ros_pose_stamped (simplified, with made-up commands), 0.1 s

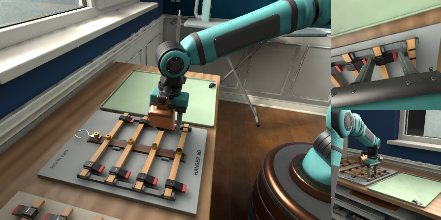R 778 200 39, 0 0 -100, -99 13 0, 58. Base. Camera 738 764 467, 7 -83 -55, -99 -12 4
pose: {position: {x: 0.7775, y: 0.1999, z: 0.0385}, orientation: {x: 0.660, y: -0.751, z: 0.002, w: 0.000}}
gripper: {position: 0.0577}
base: {forward: 0.0000, left: 0.0000, turn_left: 0.000}

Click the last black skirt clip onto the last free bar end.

pose: {position: {x: 0.7771, y: 0.1978, z: 0.0520}, orientation: {x: 0.660, y: -0.751, z: 0.002, w: 0.000}}
